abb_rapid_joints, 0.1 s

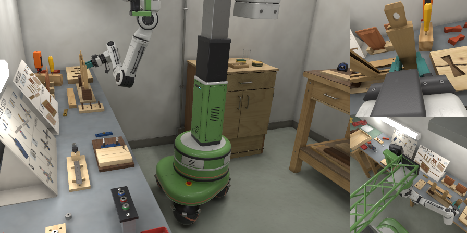R joints 10 18 69 115 53 -98 -61, 664 -389 139, 94 0 -34, 0 -100 0, 39. Torso joints 503. Base. Camera 790 1682 622, -33 -86 -38, -94 34 4
MoveAbsJ [10.0,17.8,68.8,114.9,52.5,-98.0,-60.5], vmax, fine, tool0;
g_MoveTo 39.4;
Set_torso [502.9];
Set_base [0.0,0.0,0.0];

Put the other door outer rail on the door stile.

MoveAbsJ [9.3,16.8,69.2,113.7,53.0,-96.4,-61.7], vmax, fine, tool0;
g_MoveTo 0.0;
Set_base [0.0,-0.1,0.0];
